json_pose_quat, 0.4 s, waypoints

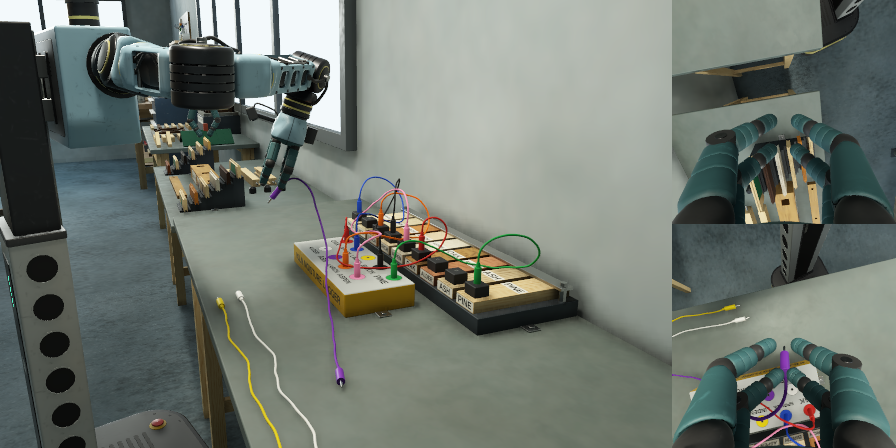R 299 -333 202, -30 16 -94, 47 88 0, 14, tips 19 -15 131, 19 15 131, -19 10 131, -19 -7 130. L 443 364 228, -4 -8 -100, -91 42 0, 14, tips 19 15 131, 19 -15 131, -19 -15 131, -19 15 131. Base. Camera -234 -1320 419, 55 79 -27, 82 -57 -2
{"right": {"position": [0.299, -0.333, 0.202], "rotation": [0.168, -0.237, -0.956, -0.044], "gripper": 0.014, "thumb": [0.019, -0.015, 0.131], "index": [0.019, 0.015, 0.131], "middle": [-0.019, 0.010, 0.131], "ring": [-0.019, -0.007, 0.130]}, "left": {"position": [0.443, 0.364, 0.228], "rotation": [0.036, 0.537, -0.843, 0.023], "gripper": 0.014, "thumb": [0.019, 0.015, 0.131], "index": [0.019, -0.015, 0.131], "middle": [-0.019, -0.015, 0.131], "ring": [-0.019, 0.015, 0.131]}, "base": [0.000, 0.000, 0.000]}

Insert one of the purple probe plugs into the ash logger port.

{"right": {"position": [0.325, -0.374, 0.206], "rotation": [0.029, -0.055, -0.998, -0.004], "thumb": [0.019, -0.015, 0.132], "middle": [-0.021, -0.002, 0.126], "ring": [-0.019, 0.004, 0.125]}, "left": {"position": [0.444, 0.364, 0.228], "gripper": 0.013, "thumb": [0.019, 0.015, 0.132]}}
